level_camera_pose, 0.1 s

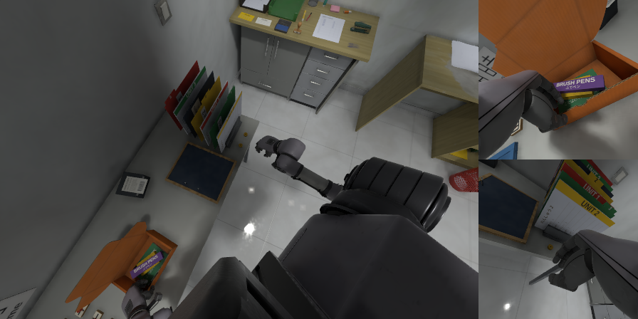R 120 762 290, 0 100 0, -73 0 69, 20, tips 15 29 124, 22 65 125, 5 64 125, -12 65 122, -32 66 110. L -389 814 -296, 0 100 0, 92 0 -39, 21, tips 15 -29 124, 22 -65 126, 5 -65 125, -12 -65 121, -32 -65 109. Base. Camera 901, 0 95 32, 100 0 0
R530691323500600500427500569020t500500500i500500500m500500500r500500500l500500500 L403703176500600500592500461021t500500500i500500500m500500500r500500500l500500500 B500500500

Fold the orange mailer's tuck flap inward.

R530691322500600500427500569020 L407695180500600500592500461021l499500500
